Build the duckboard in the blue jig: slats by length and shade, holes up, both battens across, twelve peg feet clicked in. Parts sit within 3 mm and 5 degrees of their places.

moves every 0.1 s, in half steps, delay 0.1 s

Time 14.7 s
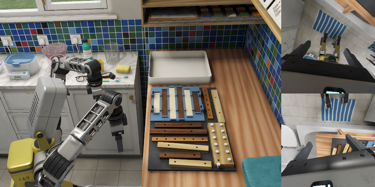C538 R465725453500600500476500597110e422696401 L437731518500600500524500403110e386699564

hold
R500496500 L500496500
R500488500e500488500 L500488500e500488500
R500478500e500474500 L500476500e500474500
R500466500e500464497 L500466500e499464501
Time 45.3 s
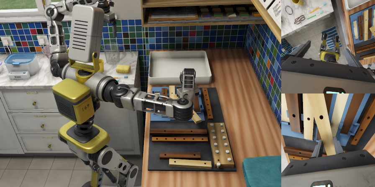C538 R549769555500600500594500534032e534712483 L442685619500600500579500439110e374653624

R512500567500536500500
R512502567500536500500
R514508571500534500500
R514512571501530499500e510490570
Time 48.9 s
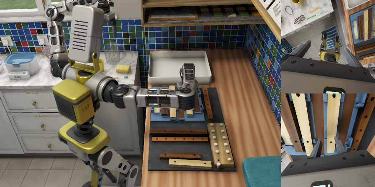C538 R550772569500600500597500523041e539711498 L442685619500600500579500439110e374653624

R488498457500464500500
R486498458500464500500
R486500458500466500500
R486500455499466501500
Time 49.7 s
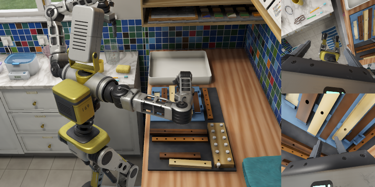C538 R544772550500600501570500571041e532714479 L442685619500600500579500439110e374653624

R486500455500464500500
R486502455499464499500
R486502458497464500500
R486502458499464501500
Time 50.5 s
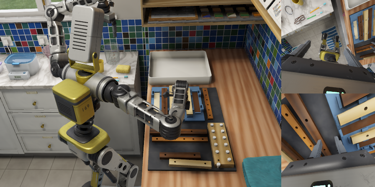C538 R537772530500600500522500598041e518717461 L442685619500600500579500439110e374653624

R488514457500482500500
R490518467
R495516485500498500500
R499510499
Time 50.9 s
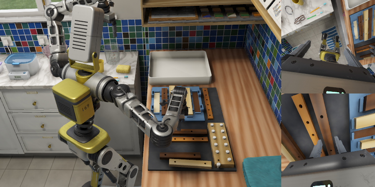C538 R534775521500600500507500600041e509720454 L442685619500600500579500439110e374653624

hold
hold
hold
R501510499
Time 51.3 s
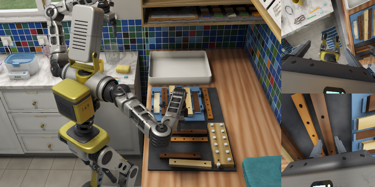C538 R534776521500600500507500600041e509720453 L442685619500600500579500439110e374653624

R500522500
R501528501
R501528501
R500522500
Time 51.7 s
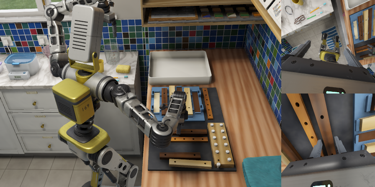C538 R534780521500600500507500600041e509720453 L442685619500600500579500439110e374653624

R500516500
R500508500
hold
hold
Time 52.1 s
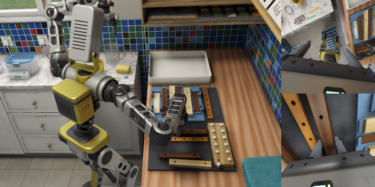C538 R534784521500600500507500600041e510719454 L442685619500600500579500439110e374653624

R500500500500500500460
hold
hold
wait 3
R500474500
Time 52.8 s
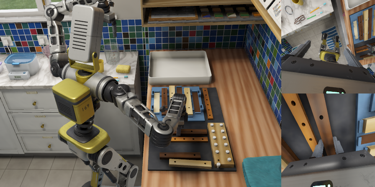C538 R534784521500600500507500600033e509719454 L442685619500600500579500439110e374653624

R501446501e496506496
R500424506e503508503
R501416517499502501500e519504512
R505440537499514501500
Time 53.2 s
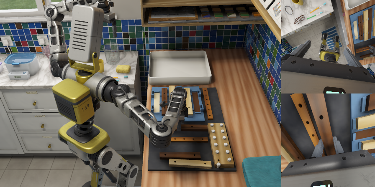C538 R534773521500600501507499600033e509720454 L442685619500600500579500439110e374653624

R507472552500526500500
R507490555500532500500
R507496549500536500500
R506498548500536500500
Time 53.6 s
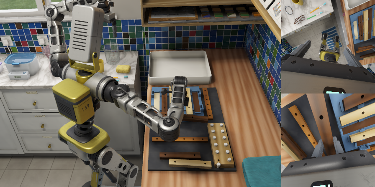C538 R536765531500600500524500597033e519718462 L442685619500600500579500439110e374653624

R504498547500536500500
R505498545500536500500
R507498546501536499500
R507498546501536499500
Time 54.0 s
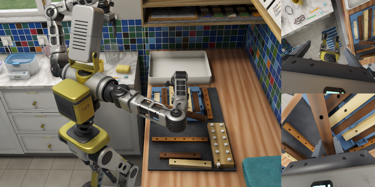C538 R537764542499600500550501587033e527715471 L442685619500600500579500439110e374653624

R505498545500536500500
R505500545500536500500
R505500545500536500500
R505500545500536500500
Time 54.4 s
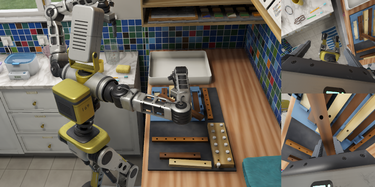C538 R539764552500600500572500570033e533713480 L442685619500600500579500439110e374653624

R505500545501536499500e515484540
R507500546501536499500
R507500546500536500500
R505504545500536500500
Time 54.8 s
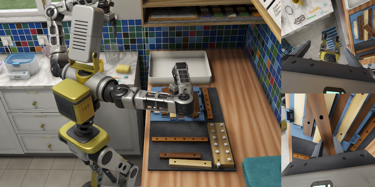C538 R540764562500600500588500547033e537710490 L442685619500600500579500439110e374653624

R507506544500536500500
R507508544500536500500
R505512545501536499500
R505518545501536499500
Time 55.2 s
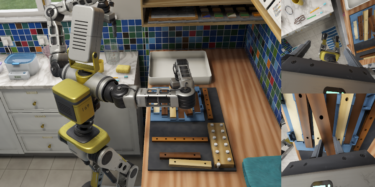C538 R542766572499600499598501520033e539709500 L442685619500600500579500439110e374653624

R505524542500534500500
R505532534500522500500
R504538522500510500500
R501530511
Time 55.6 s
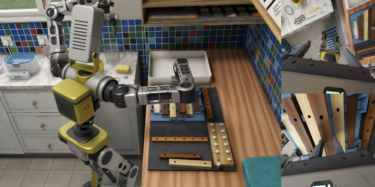C538 R543771581500600499600500497033e541710510 L442685619500600500579500439110e374653624

R500516503501502499500
hold
hold
R499500499
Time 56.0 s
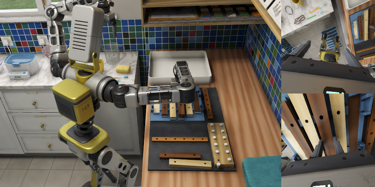C538 R543776583500600500600500494033e541711511 L442685619500600500579500439110e374653624

hold
R500500500
hold
R500500500
R500504500
R500510500
R500514500
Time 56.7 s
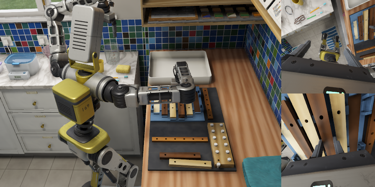C538 R543776583500600500600500494033e541711511 L442685619500600500579500439110e374653624

R500516500
R500516500
R500512500
R500510500
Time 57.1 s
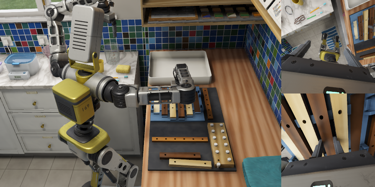C538 R543780583500600500600500494033e541713512 L442685619500600500579500439110e374653624

R500506500
hold
R500502500
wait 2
R500504500500500500510
R500504500500500500503
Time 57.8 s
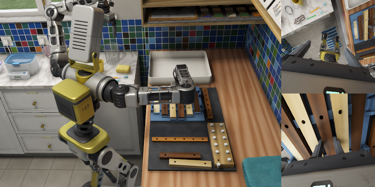C538 R543781583500600500600500494033e541713512 L442685619500600500579500439110e374653624

R500490500
R500466500
R502450483500502500500
R503452449500506500500
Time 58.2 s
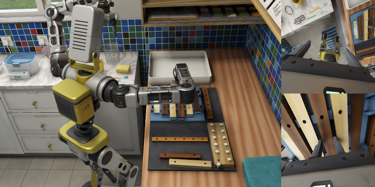C538 R543778583500600500600500494036e541712511 L442685619500600500579500439110e374653624

R503464425500516500504
R502482419500526500500
R501494421499532501500
R502496422499534501500
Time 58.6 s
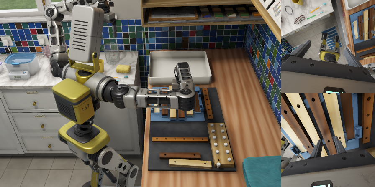C538 R543770568500600500598500483040e539711496 L442685619500600500579500439110e374653624

R503498425500536500500
R503500425500536500500
R504500426499534501500
R504500426499534501500
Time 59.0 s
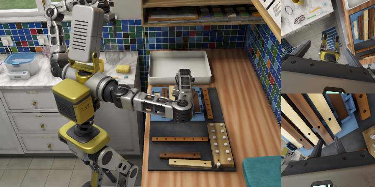C538 R544770551500600500590500457040e532713480 L442685619500600500579500439110e374653624

R503500425500534500500
R503500425499534499500
R501500426499534499500e450520445
R501500426499534501500
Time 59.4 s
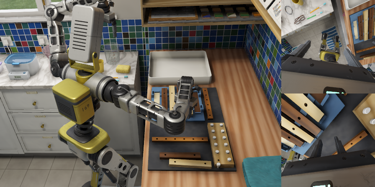C538 R544770534500600500575500434040e523716466 L442685619500600500579500439110e374653624

R504500426499536501500
R503500425500536500500
R503500425500534500500
R503500425500534500500e444520466
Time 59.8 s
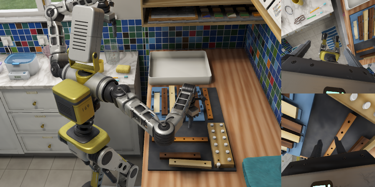C538 R545770518500600500555500416040e510720454 L442685619500600500579500439110e374653624

R503502425497534500500
R503502428499534499500
R503500428500534500500
R503498425500534500500
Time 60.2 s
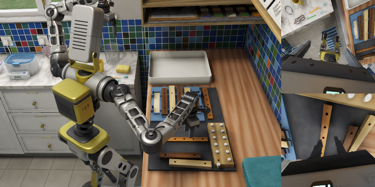C538 R545770501500600500531500405040e498723447 L442685619500600500579500439110e374653624

R503500425499534501500
R503504425499536501500e458484484
R504506423499534499500e457486486
R504508418499528499500e457498488
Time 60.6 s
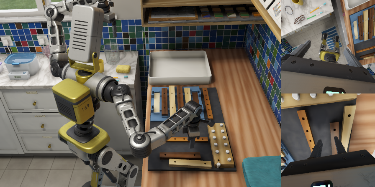C538 R545770484499600500504500400040e487722443 L442685619500600500579500439110e374653624

R503516425500520500500e464504492
R502524446500510500500
R501524472
R499518489
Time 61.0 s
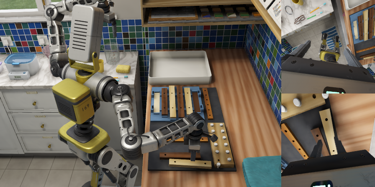C538 R546773469500600500488500401040e479722441 L442685619500600500579500439110e374653624

R500510497
hold
hold
hold
